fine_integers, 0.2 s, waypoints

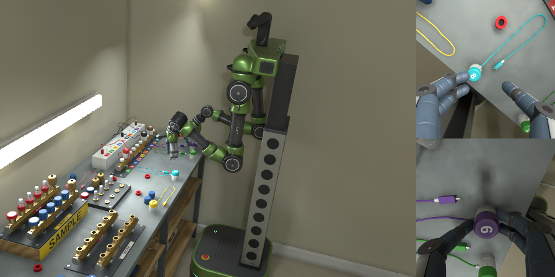R 379 -184 42, -1 0 -100, -94 -35 1, 32, tips 0 -25 146, 12 24 147, -12 24 147. L 401 203 143, 0 0 -100, 64 -77 0, 49, tips 0 34 145, 12 -32 146, -12 -33 146. Base. Camera -162 2007 1119, 18 -89 -41, -96 -24 10
37923,-18406,4229,25764,-17911,-84,3224,0,-2523,14586,1151,2380,14701,-1152,2443,14665,40058,20297,14284,29481,10751,-52,4921,0,3387,14530,1152,-3235,14596,-1151,-3252,14610,0,0,0

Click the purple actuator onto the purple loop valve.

37853,-18462,4225,25829,-17944,31,1279,0,1376,12470,1151,-959,13158,-1151,-836,13204,40048,20278,14296,29556,10704,-71,4965,0,3413,14533,1152,-3262,14598,-1152,-3280,14612,35,-37,1
